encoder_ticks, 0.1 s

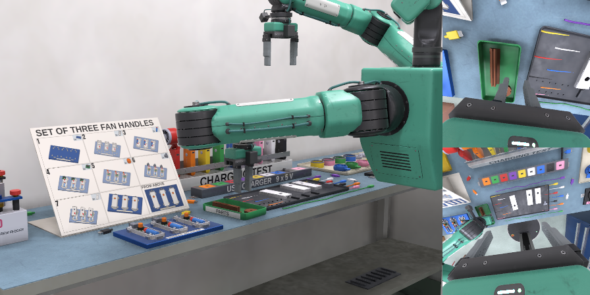R joints 124 10 -88 77 -59 104 -109, 536 35 1235, 0 0 -100, 0 -100 0, 110. L joints 82 56 -88 120 83 -88 65, 490 246 867, 0 0 -100, 0 -100 0, 32. Torso joints 565. Base. Camera -766 1495 1255, 73 -67 -15, -68 -73 0
3456,2159,1043,2919,1380,3232,811,110,2978,2682,1048,3417,2996,1041,2786,32,565,0,0,2048

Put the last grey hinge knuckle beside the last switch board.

3456,2159,1043,2919,1380,3232,811,110,2978,2595,1049,3411,2992,1032,2865,32,565,0,0,2048
